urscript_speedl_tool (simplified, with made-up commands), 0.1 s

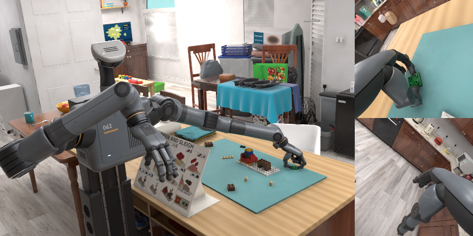R -87 453 977, 0 100 0, 63 0 -78, 96, tips 17 -13 122, 29 106 123, 6 107 125, -18 107 121. L 532 851 1715, 0 100 0, -99 0 14, 14, tips 17 -24 108, 26 -66 109, 6 -44 68, -13 -40 59. Base. Camera 862, -2 30 95, 100 8 0

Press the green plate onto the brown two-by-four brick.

right: speedl(in_tool([0.000, 0.000, 0.000, 0.00, 0.00, 0.00]), a=5)
right: rq_move(0)
right: set_thumb([0.000, 0.000, 0.000])
right: set_index([0.000, 0.000, 0.000])
right: set_middle([0.000, 0.000, 0.000])
right: set_ring([0.000, 0.000, 0.000])
left: speedl(in_tool([0.000, 0.000, -0.060, 0.00, 0.00, 0.00]), a=5)
left: rq_move(255)
left: set_thumb([0.000, 0.000, 0.000])
left: set_index([0.000, 0.000, 0.000])
left: set_middle([0.000, 0.000, 0.000])
left: set_ring([0.000, 0.000, 0.000])
set_base([0.000, 0.000, 0.00])
